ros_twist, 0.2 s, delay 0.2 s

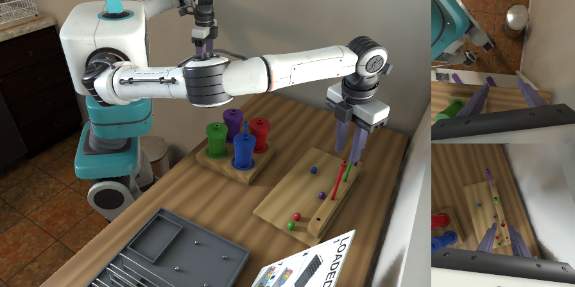R 611 -429 1072, 16 6 -99, 32 -95 0, 36. L 340 145 1043, 0 0 -100, 48 88 0, 82. Base. Camera 190 -978 1578, 13 77 -62, 99 -16 1

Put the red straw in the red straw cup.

right_twist: {linear: {x: 0.003, y: -0.002, z: -0.086}, angular: {x: 0.00, y: 0.00, z: 0.02}}
right_gripper: {position: 0.036}
left_twist: {linear: {x: 0.000, y: 0.000, z: 0.000}, angular: {x: 0.00, y: 0.00, z: 0.00}}
left_gripper: {position: 0.082}
cmd_vel: {linear: {x: 0.000, y: 0.000}, angular: {z: 0.00}}
